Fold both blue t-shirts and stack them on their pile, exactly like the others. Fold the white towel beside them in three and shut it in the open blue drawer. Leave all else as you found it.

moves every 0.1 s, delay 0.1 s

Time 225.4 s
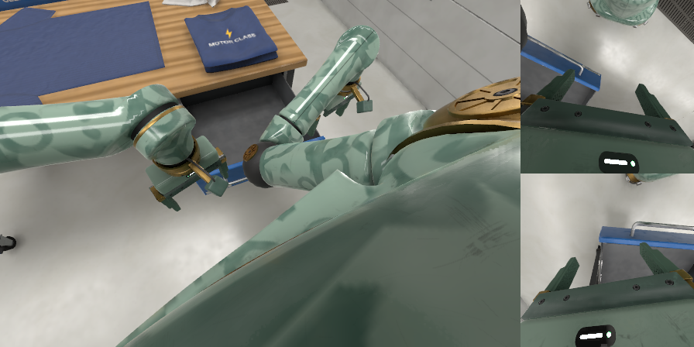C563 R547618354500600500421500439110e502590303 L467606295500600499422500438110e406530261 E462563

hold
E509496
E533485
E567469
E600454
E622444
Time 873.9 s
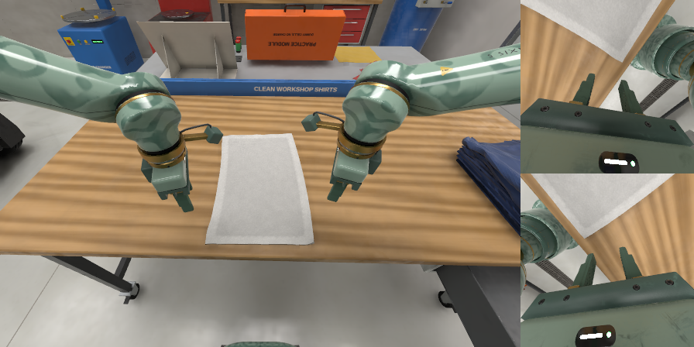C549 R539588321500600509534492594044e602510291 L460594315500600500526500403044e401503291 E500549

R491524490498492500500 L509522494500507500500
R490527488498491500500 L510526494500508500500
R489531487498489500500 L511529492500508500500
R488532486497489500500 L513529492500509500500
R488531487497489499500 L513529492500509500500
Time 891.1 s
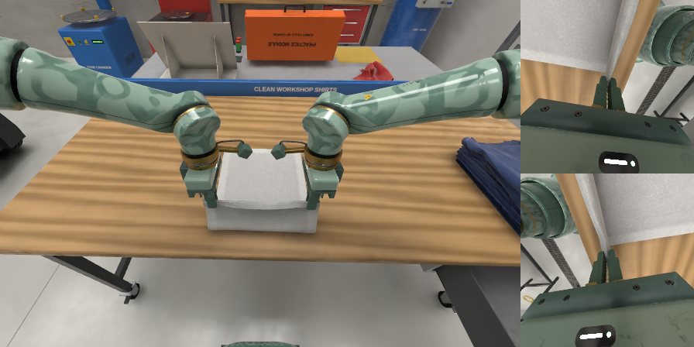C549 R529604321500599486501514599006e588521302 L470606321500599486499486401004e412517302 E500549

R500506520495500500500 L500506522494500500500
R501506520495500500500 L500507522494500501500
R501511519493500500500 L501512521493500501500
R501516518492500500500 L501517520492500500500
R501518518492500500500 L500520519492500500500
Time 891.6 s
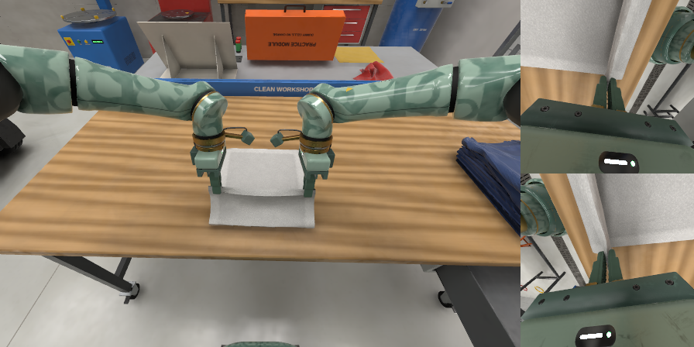C549 R529609334500596472501528596006e578529307 L471611334500596472499472404004e423528307 E500549

R500517517493500500500 L499519518493500500500
R500516512494500500500 L500517513494500500500
R500515508495500500500 L500516509494500500500
R500515506495500500500 L500516507494500501500
R500514506495500500500 L500515506495500501500
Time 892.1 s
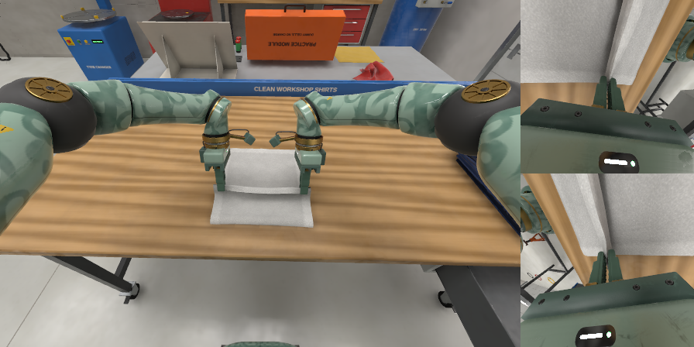C549 R529617340500592461501539592006e568538309 L471620341500592461499461408004e433538309 E500549

R500508503 L500509503497500500500
hold
hold
hold
hold
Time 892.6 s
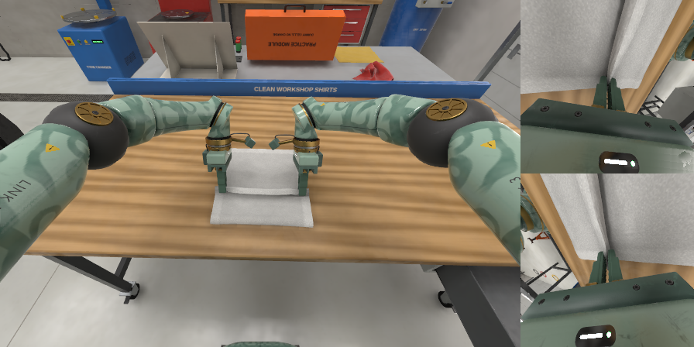C549 R529621342500590456501544590006e563543309 L471624343500590456499456410004e440544309 E500549

R500503505500501500500 L499502503499501500500
R500505508500501500506 L499503505499501500510e508512498
R500503507501500500500 L500502504501500500508
R500499504503500500512 L500500503503500500510
R500498502504500500500 L500498502504500500500
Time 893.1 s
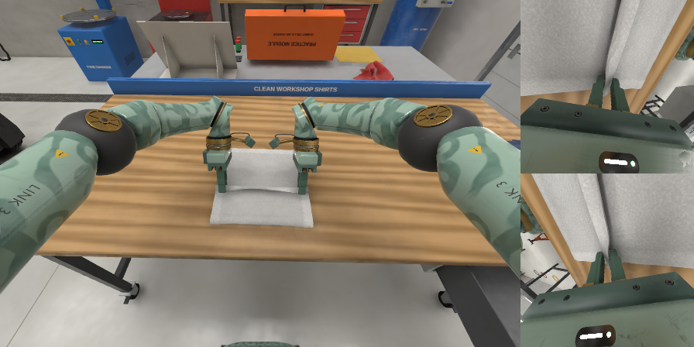C549 R529622344500590457501543590023e561545308 L471625345500590457499457410015e441546308 E500549

R500498503504500500500 L500498503505500500500
R501500513509500500500 L500499512509500500500
R501501521515500500500 L500500521514500500500
R501501524517500500500 L500500525517500500500
R500498524517500500506 L501497524517500500506
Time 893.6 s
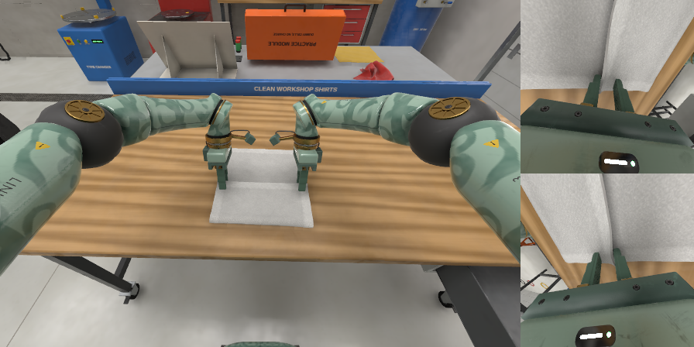C549 R530622350500596471501529596024e564542309 L471625350499595470499470405024e437544309 E500549

R500488517514500500500 L501488517515500500500
R500478508511500500506 L500478509512500500510
R500473504510500500500 L500473503510500499500
R500474503509500500504 L500473502508500499504
R500477502505500500500 L500477501505500500500
